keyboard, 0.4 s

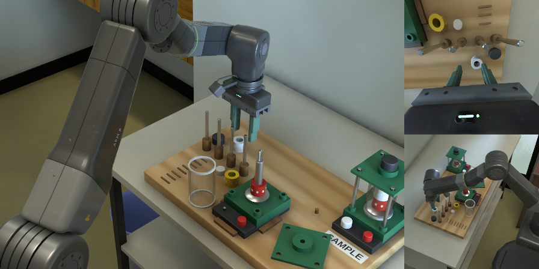R 98 855 1173, -2 100 -2, -67 0 75, 46. Base. Camera 946, 0 59 80, 100 0 0

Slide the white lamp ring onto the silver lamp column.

> a8 f6 w10 i1 l1
